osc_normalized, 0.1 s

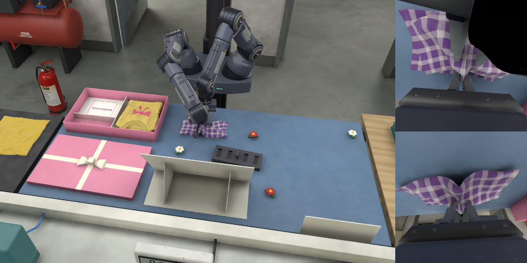R 488 17 43, -62 -1 -78, 1 -100 0, 26. L 434 19 13, 1 1 -100, 12 -99 0, 8. Base. Camera 1776 214 1213, -72 -12 -69, -17 98 0

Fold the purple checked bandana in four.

[0.025, 0.004, 0.027, -0.005, -0.054, -0.001, 0.45, 0.000, 0.000, 0.000, 0.000, 0.000, 0.000, 0.88, 0.000, 0.000, 0.000]
